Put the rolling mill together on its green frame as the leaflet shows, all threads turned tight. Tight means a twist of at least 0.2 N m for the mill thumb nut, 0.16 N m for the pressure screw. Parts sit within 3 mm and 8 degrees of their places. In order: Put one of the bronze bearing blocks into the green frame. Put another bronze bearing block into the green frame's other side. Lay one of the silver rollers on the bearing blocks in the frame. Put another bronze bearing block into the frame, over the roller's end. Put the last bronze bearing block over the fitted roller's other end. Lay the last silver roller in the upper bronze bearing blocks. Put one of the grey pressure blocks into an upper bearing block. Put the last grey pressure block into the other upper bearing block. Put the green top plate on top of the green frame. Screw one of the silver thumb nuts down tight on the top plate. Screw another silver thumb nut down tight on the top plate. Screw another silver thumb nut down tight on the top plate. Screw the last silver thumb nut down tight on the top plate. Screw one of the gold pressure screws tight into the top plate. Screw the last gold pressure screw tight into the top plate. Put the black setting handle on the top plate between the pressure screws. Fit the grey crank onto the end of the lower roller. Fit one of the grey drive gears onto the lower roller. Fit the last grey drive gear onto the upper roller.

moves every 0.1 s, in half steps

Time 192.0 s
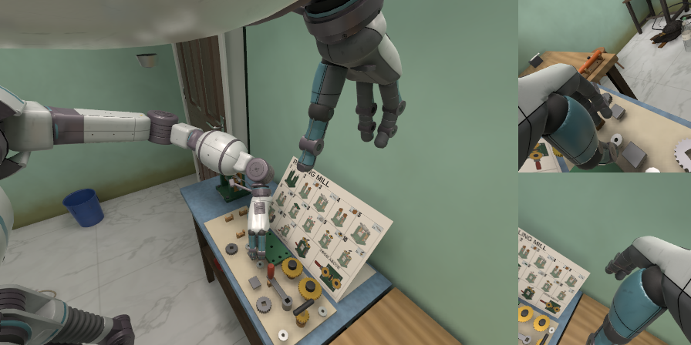C534 R529539325499600499584501555119t521486652i530630654m506630655e459488206 L497658376501599484494516599040t521472653i533413654m509412655e404588464

L502552501
L499544497500500500500
L498528499
L496516498
L491510496
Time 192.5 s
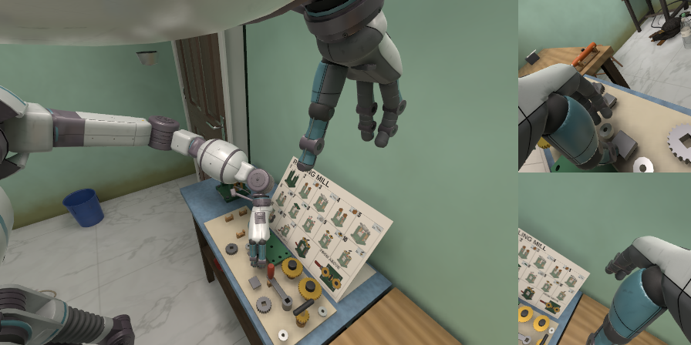C534 R529538325500600500584501555119t521486652i530630654m506630655e458487206 L497667376501599484494516599039t521472653i533413654m509412655e404593462

L484508491
L478508486
L474508484
L472510483t506498500
L476510485t508497500e490502507
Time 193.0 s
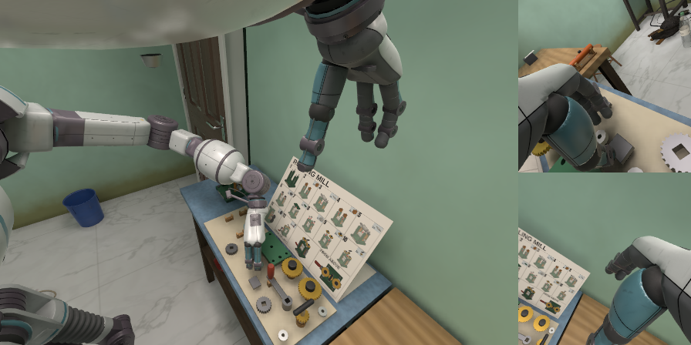C534 R529539325499600500584501555119t521486652i530630654m506630655e459487206 L493667373502599485494515599041t515474653i533413654m509412655e402593463

L481510489t510497500
Lt511496501
Lt511497501
Lt511497501
hold
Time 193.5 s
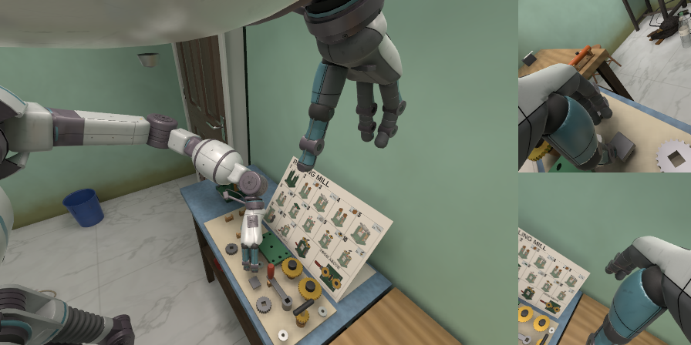C534 R529539325499600500584501555119t521486652i530630654m506630655e459487206 L492667372502599485494515599040t519472653i533413654m509412655e402592464

L495498498t511498500
L495476498
L497456501499504502500t507499500
L498444504501514498500t500500501
L497456503503526497500t494501500e522470495
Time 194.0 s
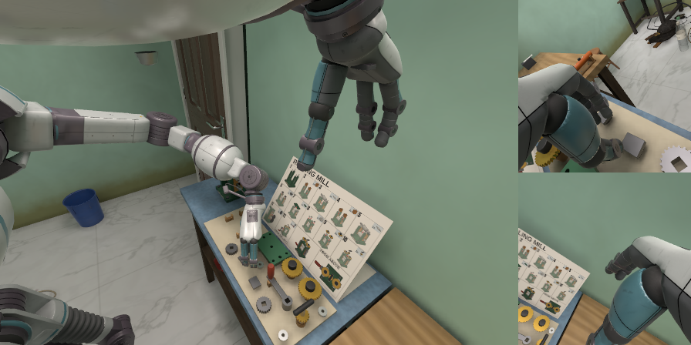C534 R529538325500600500584501555119t521486652i530630654m506630655e458487206 L491660373501599485498515599038t529470653i533413654m509412655e402589465

L494474504505534498500t493502500e533476486
L496486505507538499500t494501499e538480480
L496492505507540499500t497501500e537486477
L496490505508540497500e537482477
L495490506508540497500e535480476
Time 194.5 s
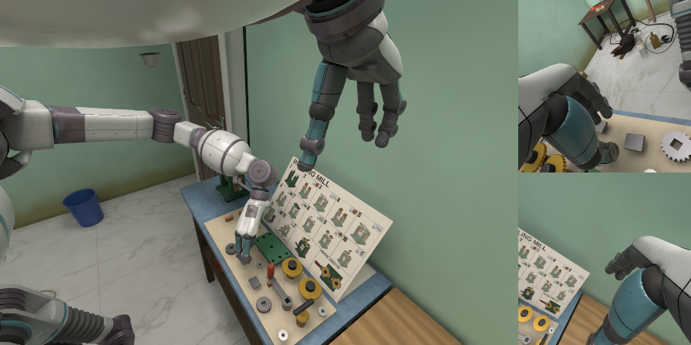C534 R529538325499600499584501555119t521486652i530630654m506630655e458487206 L490655374500599490530510595040t522472653i533413654m509412655e410584461

L495490506508540497500
L495490506508540497500
L496492505510540498500
L496492505510540498500
L496488505510540498500e532472477
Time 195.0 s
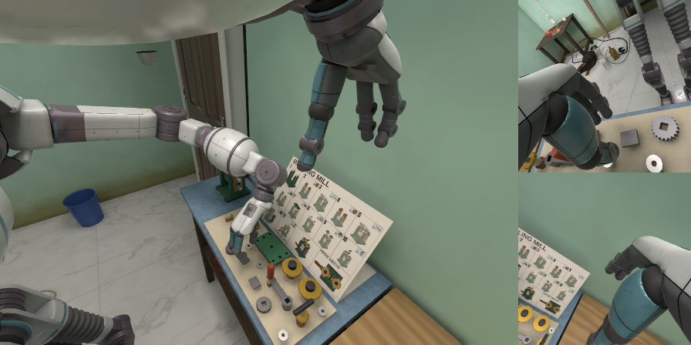C534 R529538325500600499584501555119t521486652i530630654m506630655e458487206 L488653376501600496561502580040t521472653i533413654m509412655e417580455

L495490506508538497500e529472480
L493490506508538497500
L493492506508536497500
L496492505508530497500
L497496503505522498500
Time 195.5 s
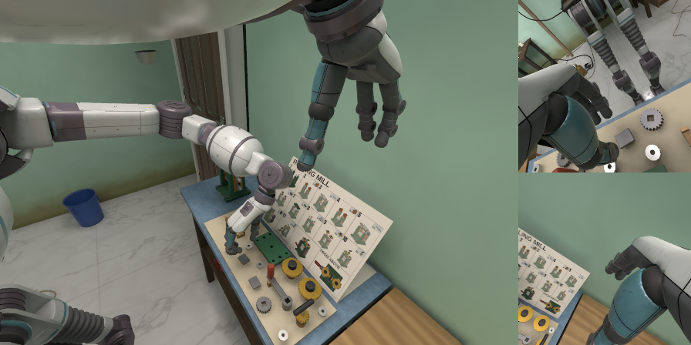C534 R529538325500600499584501555119t521486652i530630654m506630655e458487206 L487650377504600501582496557040t521472653i533413654m509412655e423575451

L499496502503514499500
L499498502502506501500
hold
hold
hold
L495520496500494500500
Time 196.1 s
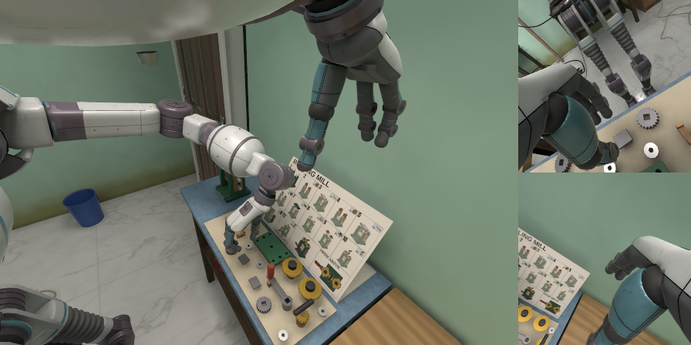C534 R529538325499600500584501555119t521486652i530630654m506630655e458487206 L487650378504600502585495552040t521472653i533413654m509412655e424574450

L493542492500488500500e493520501
L489564491500482500500e488532501
L493568492500482500500e488534501
L494568495500486500500
L496560498
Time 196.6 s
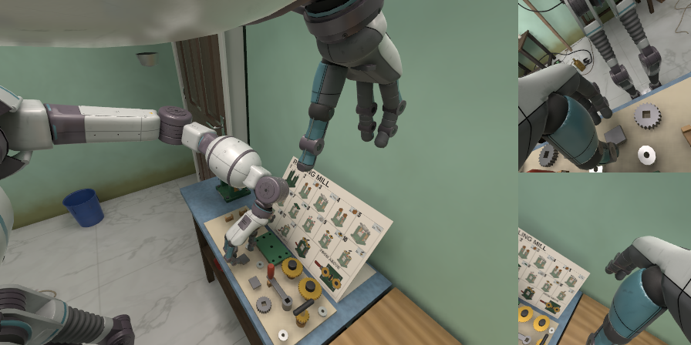C534 R529539325499600499584501555119t521486652i530630654m506630655e459488206 L485664376503600503578495562040t521472653i533413654m509412655e422581450

L500542500
L500530500
L500516500
L500508500
hold
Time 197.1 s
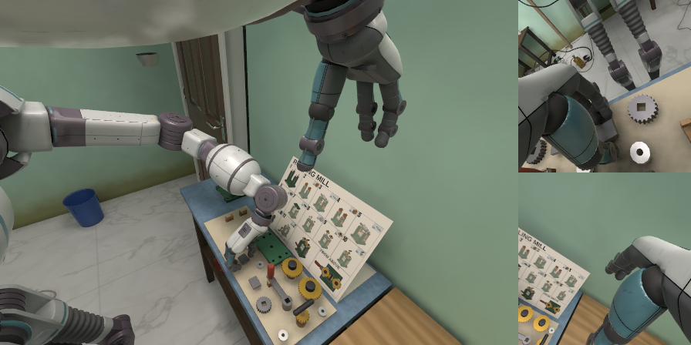C534 R529538325499600500584501555119t521486652i530630654m506630655e458488206 L485671376504600503578495563040t521472653i533413654m509412655e421585449

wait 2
Lt500496500i500503500m500504500
Lt500494500i500504500m500506500
Li500504500
Lt500495500i500504500m500506500
Lt500496500i500504500m500506500
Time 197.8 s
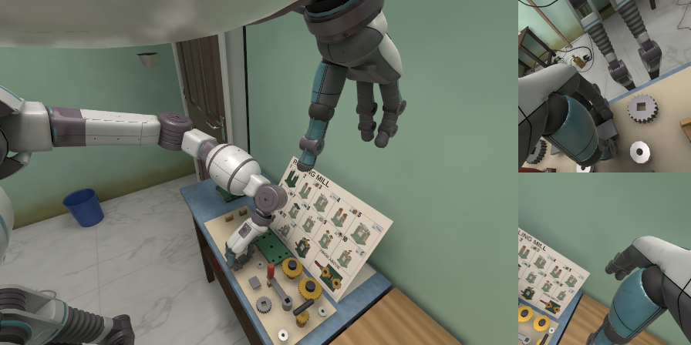C534 R529538325499600500584501555119t521486652i530630654m506630655e459488206 L485671376504600503578495563029t522467654i533417654m509418655e421586449

Lt500501500i500504500m500506500
Li500504500m500501499
Li500505500
Li500505500m500499499
Lt500493498i500501499m500504499
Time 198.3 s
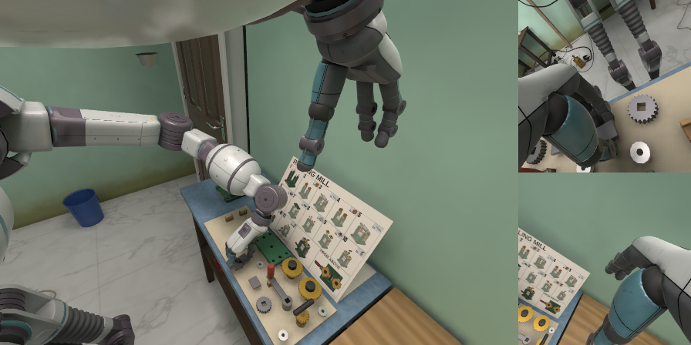C534 R529538325499600500584501555119t521486652i530630654m506630655e458487206 L485671376504600503578495563027t522468654i534422655m509421654e421586449

Lt501486497i499503498m499507498
Lt502479495i499506498m499510497
Li499508498
hold
Lt501482495i499509497m500510496
